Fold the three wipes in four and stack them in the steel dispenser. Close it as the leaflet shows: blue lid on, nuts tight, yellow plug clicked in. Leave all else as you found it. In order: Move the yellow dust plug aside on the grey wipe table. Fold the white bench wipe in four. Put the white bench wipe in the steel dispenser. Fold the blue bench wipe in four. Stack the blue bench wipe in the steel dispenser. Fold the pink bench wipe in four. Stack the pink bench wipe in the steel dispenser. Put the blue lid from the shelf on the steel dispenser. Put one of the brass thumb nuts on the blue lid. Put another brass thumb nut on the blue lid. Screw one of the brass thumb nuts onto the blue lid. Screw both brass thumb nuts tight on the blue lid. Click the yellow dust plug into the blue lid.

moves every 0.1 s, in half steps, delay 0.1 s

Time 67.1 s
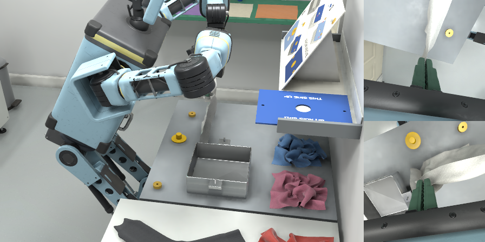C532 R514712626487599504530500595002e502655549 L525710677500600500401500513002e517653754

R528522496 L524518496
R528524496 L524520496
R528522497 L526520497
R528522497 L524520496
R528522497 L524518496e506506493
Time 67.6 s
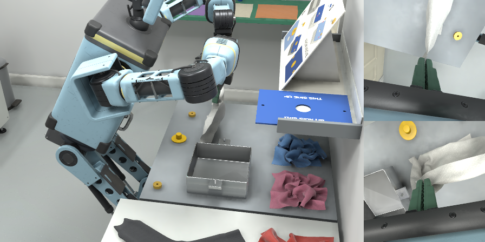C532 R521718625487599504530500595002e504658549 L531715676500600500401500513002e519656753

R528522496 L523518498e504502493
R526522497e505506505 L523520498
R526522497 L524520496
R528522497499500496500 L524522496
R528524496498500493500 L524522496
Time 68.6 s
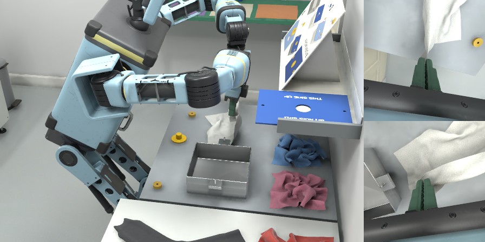C532 R536731623494600502530500595002e507665552 L544726674500600500401500513002e523661749

R526524497498500493500 L521520498
R522522496498502493500 L519518499
R515516498 L515514498
R511510499499500496500 L509510498
hold
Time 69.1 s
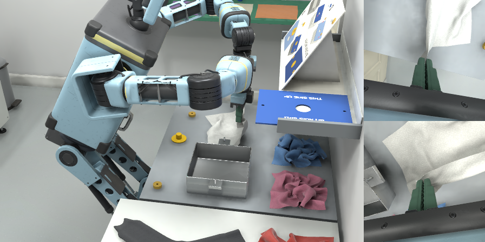C532 R542737622499600501530500595002e509668554 L549731674500600500401500513002e525665747

R500502500
hold
hold
hold
R498496501499500502500 L498494501
R493490502 L493488502
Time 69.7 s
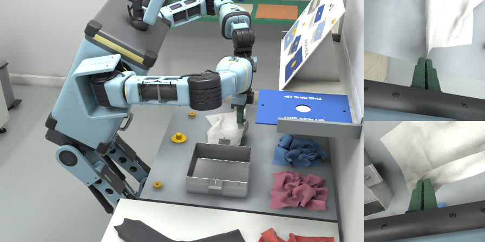C532 R543738622500600500530500595002e509668554 L550731674500600500401500513002e525665746

R486482504501500502500 L488482505
R481476507501500504500 L482476505
R477472508501500504500 L479470507e488478513
R474472509501500504500e494478498 L479468509499500502500
R475472507503500505500 L477468508
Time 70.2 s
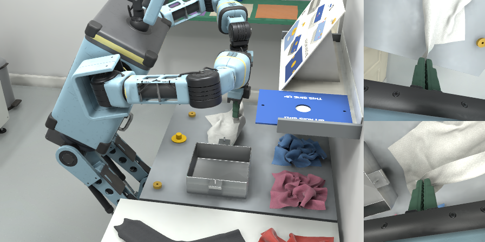C532 R538732624497600501530500595002e508666554 L546725675500600500401500513002e523662749

R477470508503500505500 L475468507
R475472507500500506500 L475470507
R475470507500500506500 L476470506
R475472507501500504500 L477470506
R476472504501500504500 L476470506
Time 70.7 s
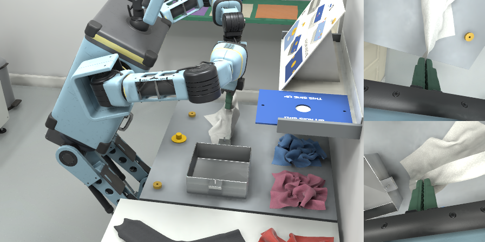C532 R532724626492600502530500595002e507661554 L539717677500600500401500513002e520657752

R474472503501500504500 L476470506
R474472505503500505500 L476470504
R474470505 L474470503
R474470503501500504500 L474470503
R474472503 L474470503500502500500
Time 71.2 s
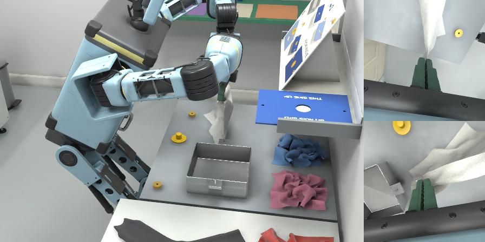C532 R525716627489599504530500595002e505658552 L532708679500600500401500513002e517654755

R476472504501500502500 L474470503e488480507
R476472504501500502500 L474470505e486478506
R474472503501500504500 L474472505
R474474503 L474472503
R474472503501500502500e490478499 L474470503
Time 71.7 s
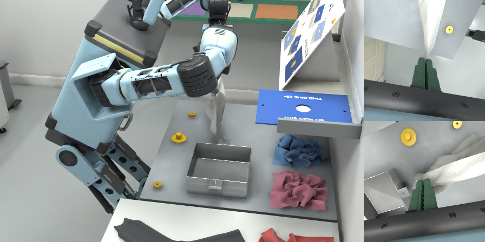C532 R517708628486599505530500595002e503654551 L525700680500600500401500514002e514649756

R474472503501500502500 L472470503
R474472503501500504500 L472472504
R474474503 L474474503
R477478502 L476478504
R483482501499500502500 L482482503
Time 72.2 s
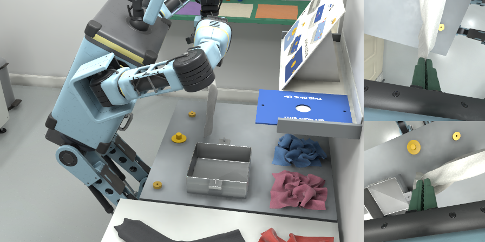C532 R510700629484599505530500595002e501648551 L517692681500600500401500514002e510645758

R489488501 L489488501
R496494501 L496496501
hold
L500500500
hold
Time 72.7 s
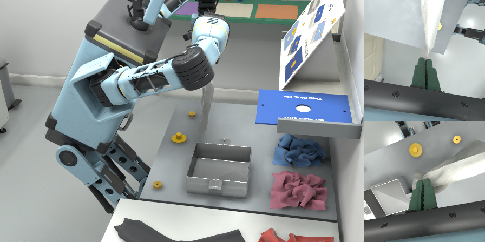C532 R508698629483598505530500595002e500648551 L515690681500600500401500514002e510644758

hold
hold
hold
hold
hold
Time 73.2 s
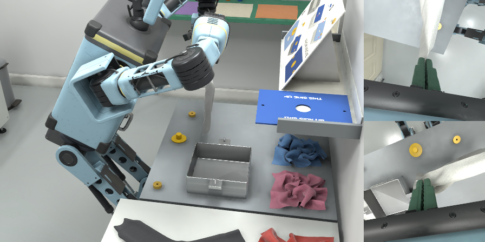C532 R508698629483598505530500595002e500648551 L515690681500600500401500514002e510644758

hold
hold
hold
hold
hold
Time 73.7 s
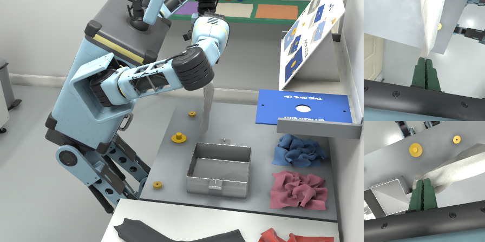C532 R508698629483598505530500595002e500648551 L515690681500600500401500514002e510644758

hold
hold
hold
hold
hold
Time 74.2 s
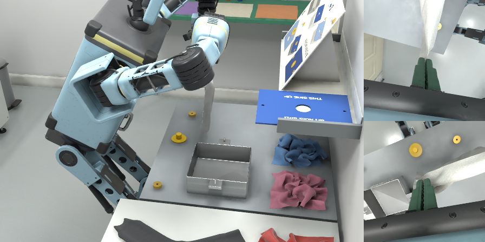C532 R508698629483598505530500595002e500648551 L515690681500600500401500514002e510644758

hold
hold
hold
hold
hold
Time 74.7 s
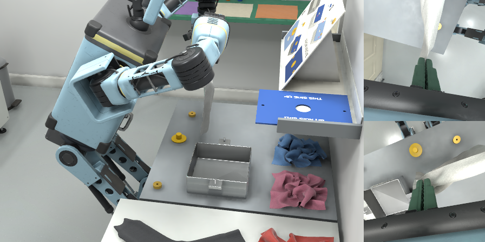C532 R508698629483598505530500595002e500648551 L515690681500600500401500514002e510644758

hold
hold
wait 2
R500506500 L500504500
R499512502 L500512500
R500520500 L500520500
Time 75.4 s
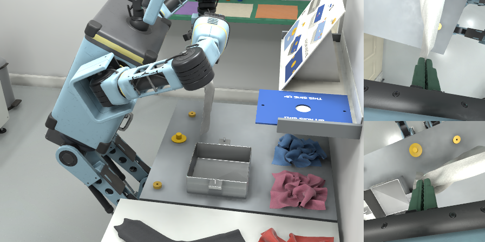C532 R508699629483598505530500595002e500648551 L515690681500600500401500514002e510644758

R502526501 L500526500e502504501
R502528501 L501528498500498500500
R502528501501500498500 L502528499
R504528499 L506528500
R509526498 L513526499
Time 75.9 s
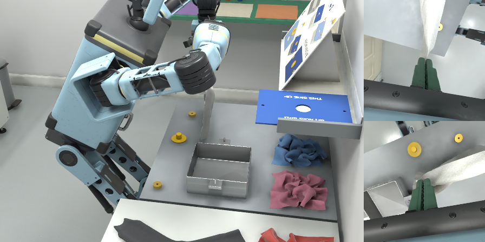C532 R509706629483598505530500595002e502652551 L516698681500600500401500513002e512647758

R516524496 L519524497
R524522496e504508501 L524522496
R526522497 L524522496
R523522498501500498500 L524522496
R523522498499500496500 L524520496
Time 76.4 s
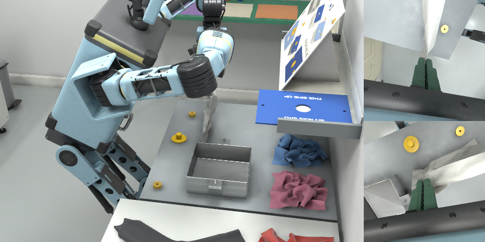C532 R514713629484598505530500595002e504655551 L521705680499600500401499513002e514651757

R524522496 L524520496
R524522496499502498500 L521520498
R524520496499502498500 L523520498e506506493
R524520496499500496500 L524520496e506504493
R524520496 L524520496
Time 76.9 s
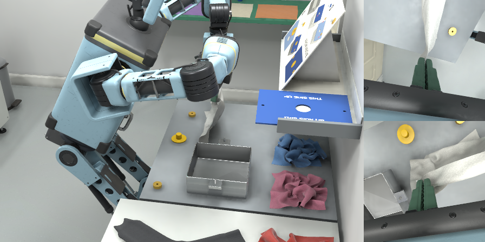C532 R521719628486599504531500595002e505659552 L528710679499600500401499513002e516653756

R524520496499500496500 L524520496
R524520496 L524520496
R526520497499500498500 L525520499
R526520497499500498500 L523520498
R523520498499500496500 L524520496
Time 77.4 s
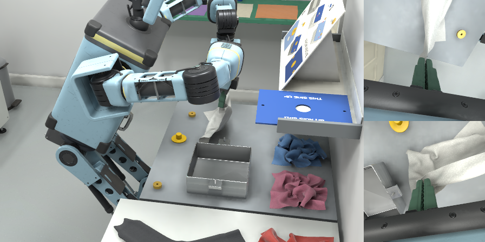C532 R527724627489599504530500595002e507662553 L534716678499600500401499513002e519657754

R524522496499500496500 L524520496
R524522496499500496500 L524520496
R526520497499500496500e503502505 L526520497
R526520497499500496500 L524520496
R524520496497500495500 L523520498e507506491
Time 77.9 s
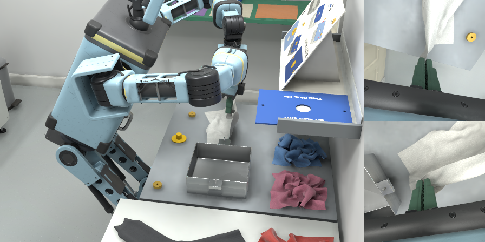C532 R534730626493600503530499595002e508664554 L541721677500600500401500513002e521660752

R523520498497500495500 L524520496e508504488
R523520498499500496500 L524520496e507506490
R526522497499500496500 L523520498
R524520496499500496500 L523520498
R524518496499500496500 L524518496
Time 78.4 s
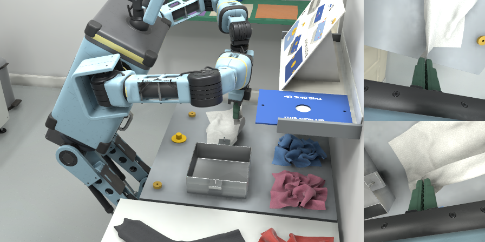C532 R540736625497600501530500595002e509666556 L547727677500600500401500513002e523662750

R519516497499500496500 L521516498
R515514498499500496500 L515512498
R511508499 L509508498
R504504499 L504504499
hold
